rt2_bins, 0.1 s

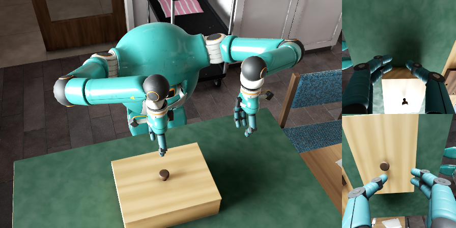R 524 -127 218, -1 1 -100, -100 1 2, 50, tips 0 -34 146, 12 33 146, -12 33 146. L 522 167 202, 7 0 -100, 100 -1 7, 30, tips 0 24 146, 12 -23 147, -12 -23 147. Base. Camera 1227 -292 1072, -68 20 -71, 28 96 0

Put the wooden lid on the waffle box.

1 128 128 128 128 128 128 154 128 128 128 128 128 128 128 128 128 128 128 128 128 128 128 195 128 128 128 128 128 128 128 128 128 128 128 128
